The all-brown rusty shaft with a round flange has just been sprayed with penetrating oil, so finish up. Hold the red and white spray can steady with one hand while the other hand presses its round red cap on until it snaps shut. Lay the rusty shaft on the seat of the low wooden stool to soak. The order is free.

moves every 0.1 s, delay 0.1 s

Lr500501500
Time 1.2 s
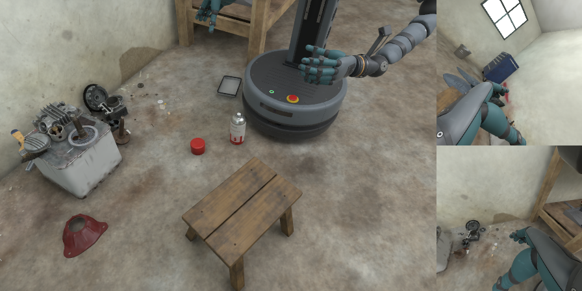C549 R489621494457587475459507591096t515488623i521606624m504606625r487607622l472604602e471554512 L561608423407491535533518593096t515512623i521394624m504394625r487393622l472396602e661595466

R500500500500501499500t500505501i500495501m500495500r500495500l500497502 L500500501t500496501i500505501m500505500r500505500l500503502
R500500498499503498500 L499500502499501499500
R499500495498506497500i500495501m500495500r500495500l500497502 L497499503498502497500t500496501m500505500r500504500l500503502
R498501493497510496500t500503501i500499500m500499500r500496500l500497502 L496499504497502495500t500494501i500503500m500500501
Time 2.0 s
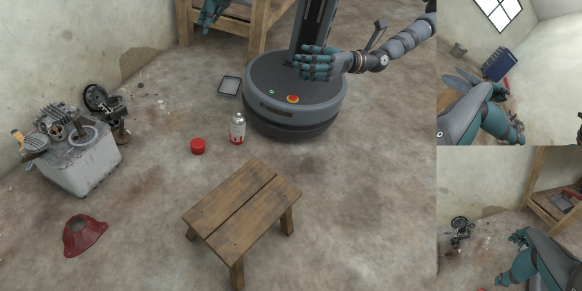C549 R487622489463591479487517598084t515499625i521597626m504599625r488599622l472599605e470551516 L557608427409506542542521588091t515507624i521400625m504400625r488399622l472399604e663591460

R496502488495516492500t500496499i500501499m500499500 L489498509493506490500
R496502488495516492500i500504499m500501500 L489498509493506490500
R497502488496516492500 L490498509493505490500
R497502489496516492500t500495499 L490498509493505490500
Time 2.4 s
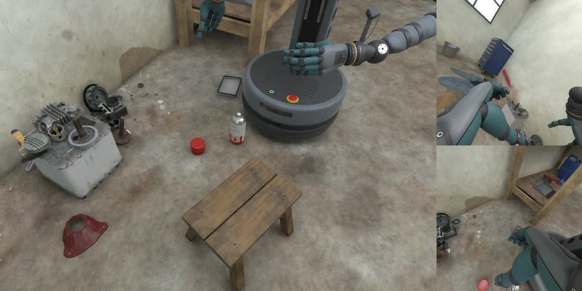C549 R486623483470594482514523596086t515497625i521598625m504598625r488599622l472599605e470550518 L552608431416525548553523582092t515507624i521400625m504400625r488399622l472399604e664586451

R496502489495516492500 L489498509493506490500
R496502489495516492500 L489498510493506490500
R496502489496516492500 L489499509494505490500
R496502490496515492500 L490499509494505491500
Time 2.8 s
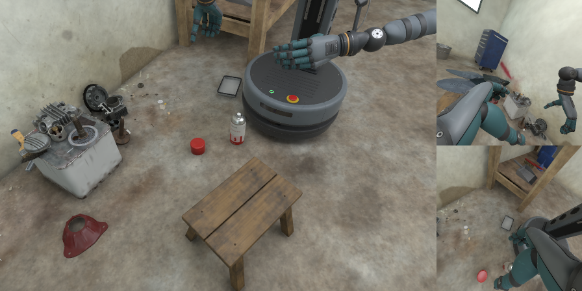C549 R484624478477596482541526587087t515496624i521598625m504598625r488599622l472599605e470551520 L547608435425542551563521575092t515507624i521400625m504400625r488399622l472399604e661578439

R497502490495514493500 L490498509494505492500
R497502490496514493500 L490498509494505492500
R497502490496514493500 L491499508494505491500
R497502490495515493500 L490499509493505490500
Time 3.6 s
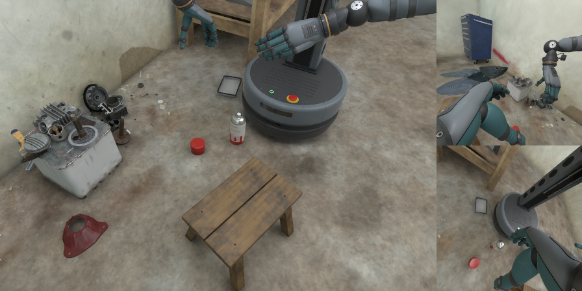C549 R481627468491597477581520555087t515496624i521598625m504598625r488599622l472599605e470553523 L538609443449570550579514560092t515507624i521400625m504400625r488399622l472399604e642556416

R496502489495516492500e500500501 L488498510493506490500
R496502489495516492500 L488499510493506490500
R497502489496516492500 L489499510493505491500
R497502489496517492500 L490499509494505491500
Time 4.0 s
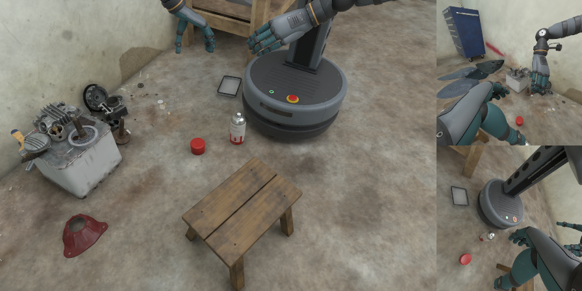C549 R480628463497596472594512531087t515496624i521598625m504598625r488599622l472599605e470554524 L533609447465582546585507552092t515507624i521400625m504400625r488399622l472399604e626543411

R498502489495516492500 L491499509494505492500
R498502491496514493500 L492499507495504494500
R498502493497512495500 L494499506496503495500
R499501495497508497500 L496499504498502496500
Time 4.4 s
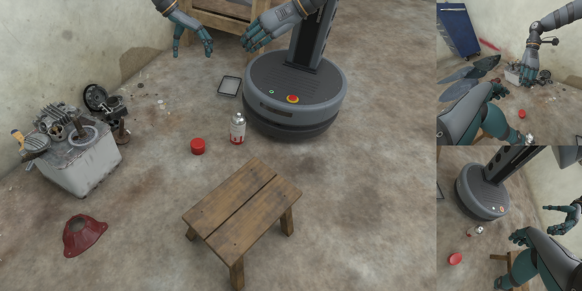C549 R478629458501594467600502509087t515496624i521598625m504598625r488599622l472599605e470556525 L530609450477588541589501546092t515507624i521400625m504400625r488399622l472399604e613534411

R500500497498505498500 L498499502499501498500
hold
L500500501499500500500
R501499500500500500500
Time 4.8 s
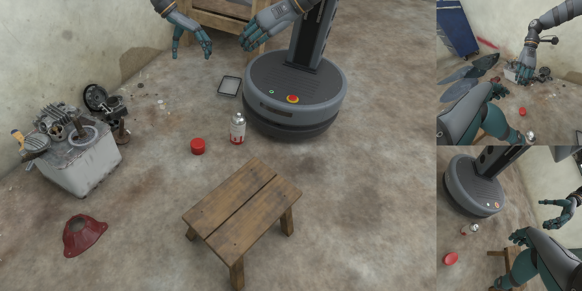C549 R478629457501594466600500504087t515496624i521598625m504598625r488599622l472599605e470556526 L530609450479589540589500545092t515507624i521400625m504400625r488399622l472399604e610532412

hold
L501499500
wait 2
R502499501
hold
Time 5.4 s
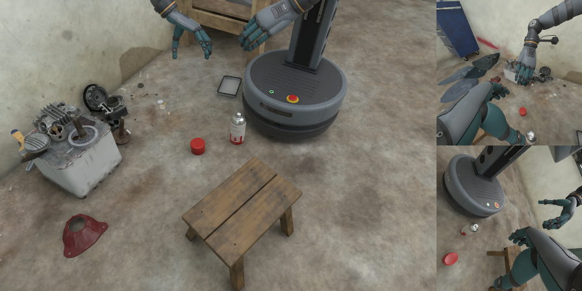C549 R479629457501594466600500504087t515496624i521598625m504598625r488599622l472599605e470556526 L530609450479589540589500545092t515507624i521400625m504400625r488399622l472399604e610532412

hold
hold
R501500500 L501501500
R501503500e500503497 L501504500e500504500
R501507500e500508497 L501507500e500508500
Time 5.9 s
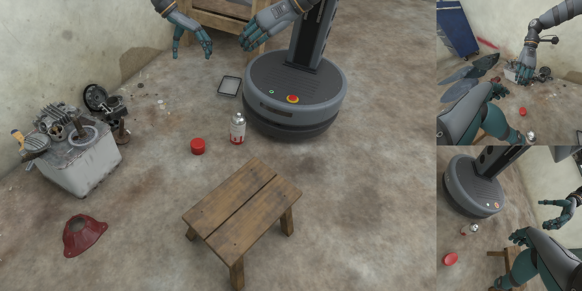C549 R479630457501594466600500504087t515496624i521598625m504598625r488599622l472599605e470557526 L530610450479589540589500545092t515507624i521400625m504400625r488399622l472399604e610533412

R500511500e500512498 L501511501e500511500
R500514500e500516498 L501514501e499515500
R501517500e500519498 L501518500e499518500
R501520500e500520498 L500521500e499521500
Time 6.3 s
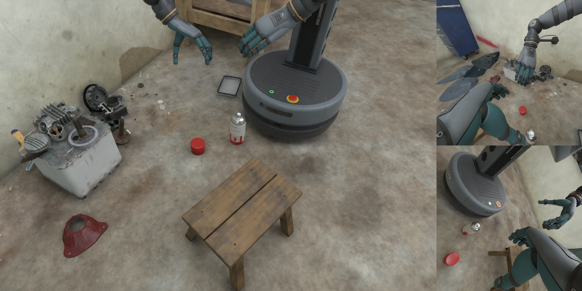C549 R478636457501594466600500504087t515496624i521598625m504598625r488599622l472599605e470563525 L530616450479589540589500545092t515507624i521400625m504400625r488399622l472399604e610539412

R501524500e500523497 L501524501e499525500
R501525500e500524498 L501525501e500526499
R501523501e500524498 L501523500e500524500
R501521501e500523499 L500521500e499522500
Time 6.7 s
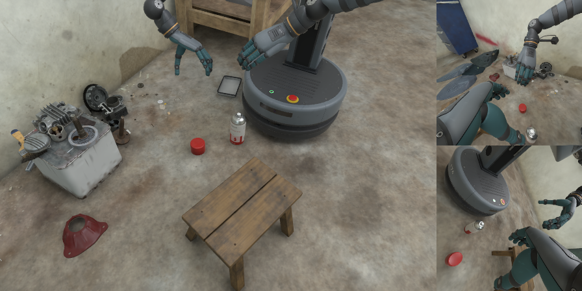C549 R479647457501594466600500504087t515496624i521598625m504598625r488599622l472599605e470573525 L530627450479589540589500545092t515507624i521400625m504400625r488399622l472399604e610551412

R501520501e500522499 L500520500e499521500
R501520500e500521498 L501520501e499521500
R500518500e500520498 L501519501e500519500
R500519500e500521499 L501520500e500519500
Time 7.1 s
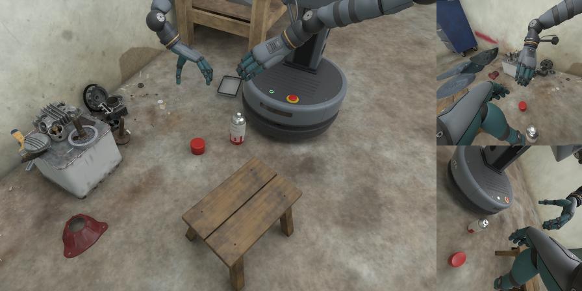C549 R479656457501594466600500504087t515496624i521598625m504598625r488599622l472599605e470583525 L530636450479589540589500545092t515507624i521400625m504400625r488399622l472399604e610560412

R501520500e500522499 L501521500e499521500
R501520500e500521499 L501520500e499520500
R501520500e500521498 L500520500e499521500
R500519500e500521499 L500520500e499520500
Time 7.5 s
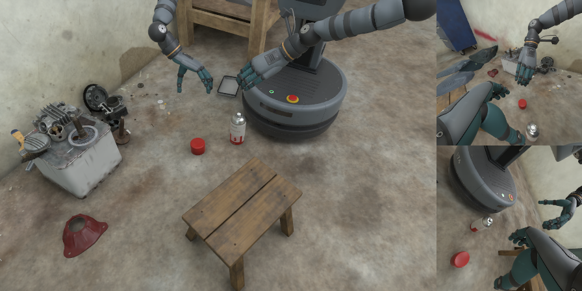C549 R479666457501594466600500504087t515496624i521598625m504598625r488599622l472599605e470592525 L530646450479589540589500545092t515507624i521400625m504400625r488399622l472399604e610569412

R500520500e500522499 L501520501e500521500
R500520501e500522499 L501520501e500520500
R501520500e500522499 L501521500e500521500
R501521500e500522499 L500521500e500522500
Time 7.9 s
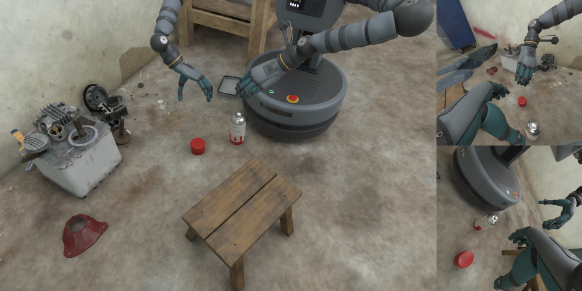C549 R479675457501594466600500504087t515496624i521598625m504598625r488599622l472599605e470601525 L530655450479589540589500545092t515507624i521400625m504400625r488399622l472399604e610578412

R501522500e500523498 L500522500e500522500
R501521500e500523499 L501522500e499522500
R500521500e500522499 L501521500e500522500
R500521501e500522499 L501521500e500521500
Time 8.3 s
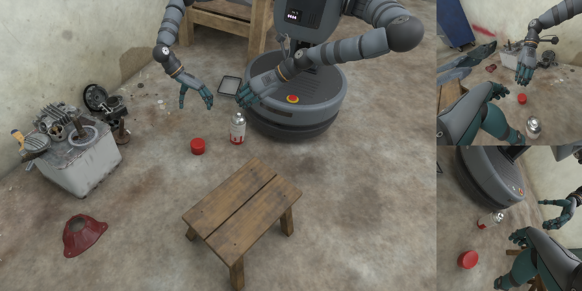C549 R479685457501594466600500504087t515496624i521598625m504598625r488599622l472599605e470611525 L530665450479589540589500545092t515507624i521400625m504400625r488399622l472399604e610588412

R500520500e500522499 L500520500e499521500
R501519500e500521499 L500519501e499520500
R501520500e500521499 L501521501e499521500
R500521500e500522499 L501521500e500522500
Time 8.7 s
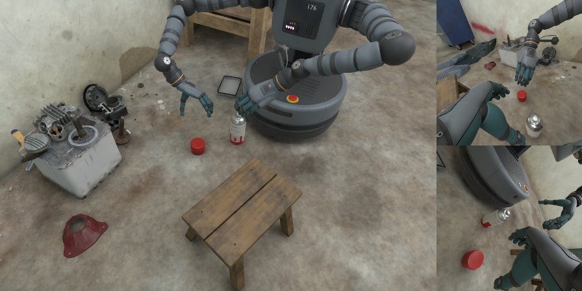C549 R479694457501594466600500504087t515496624i521598625m504598625r488599622l472599605e470621525 L530674450479589540589500545092t515507624i521400625m504400625r488399622l472399604e610598412

R500521500e500522499 L500522500e500522500
R501520500e500522499 L500521500e499521500
R501519501e500521499 L501520500e500520500
R500519501e500520499 L501519500e500519500
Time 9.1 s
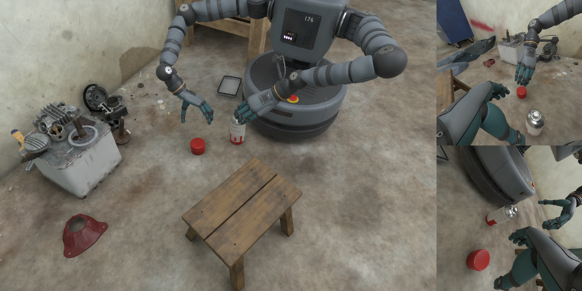C549 R479704457501594466600500504087t515496624i521598625m504598625r488599622l472599605e470630525 L530684450479589540589500545092t515507624i521400625m504400625r488399622l472399604e610607412

R500518500e500520499 L500518500e500519500
R500516500e500519500 L500516500e500516501
R500512500e500517501 L500512500e500512501
R500508500e500512500 L501509501e500509501
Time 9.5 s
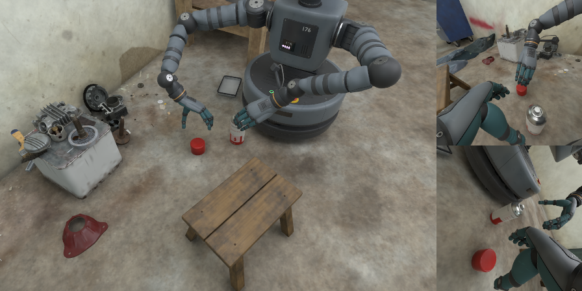C549 R479711457501594466600500504087t515496624i521598625m504598625r488599622l472599605e470638525 L530691450479589540589500545092t515507624i521400625m504400625r488399622l472399604e610614412

R501505500 L500505500
L500502500
hold
hold
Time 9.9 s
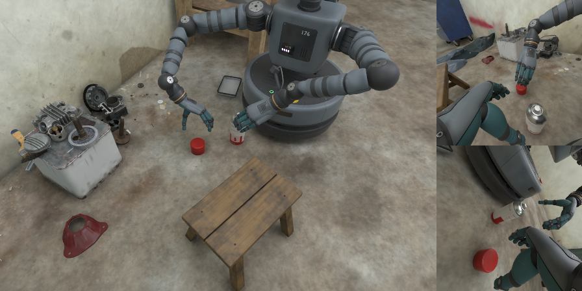C549 R479712457501594466600500504087t515496624i521598625m504598625r488599622l472599605e470639525 L530692450479589540589500545092t515507624i521400625m504400625r488399622l472399604e610615412

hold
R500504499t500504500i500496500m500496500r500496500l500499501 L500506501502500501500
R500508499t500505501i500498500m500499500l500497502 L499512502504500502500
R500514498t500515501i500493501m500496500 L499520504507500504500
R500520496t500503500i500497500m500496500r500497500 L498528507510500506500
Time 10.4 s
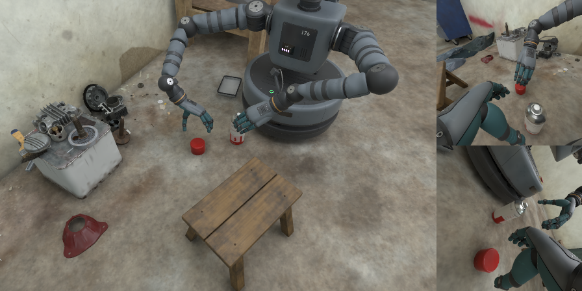C549 R479715457501594466600500504081t515499625i521595626m504596625r488595622l472597606e471641524 L529696451478587544589500545092t515507624i521400625m504400625r488399622l472399604e612624411

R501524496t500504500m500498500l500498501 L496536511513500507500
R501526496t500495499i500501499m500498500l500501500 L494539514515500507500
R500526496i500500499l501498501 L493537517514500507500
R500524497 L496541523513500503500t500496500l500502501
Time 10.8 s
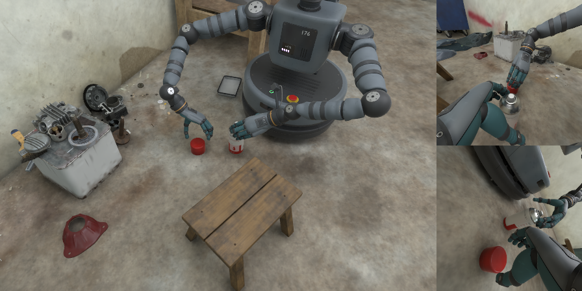C549 R479725455501594466600500504074t515503625i521593625m504593625r488593622l472596607e472647518 L525707456467573559589504545096t515507624i522397625m511394623r487398621l472399604e618649414

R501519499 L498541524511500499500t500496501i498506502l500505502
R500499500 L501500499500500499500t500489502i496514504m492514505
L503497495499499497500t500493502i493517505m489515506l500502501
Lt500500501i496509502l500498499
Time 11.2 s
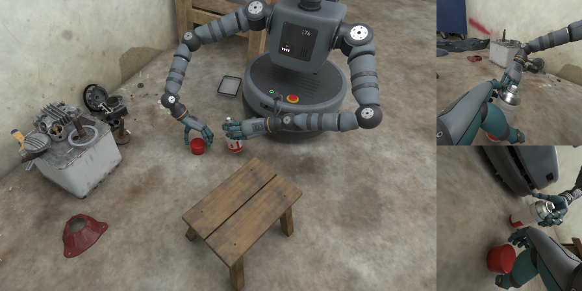C549 R479730454501594466600500504076t515501624i521592625m504592625r488593622l473594608e473649517 L523709457459568561588513546088t515500626i523398625m511395623r487396621l472404606e622657417

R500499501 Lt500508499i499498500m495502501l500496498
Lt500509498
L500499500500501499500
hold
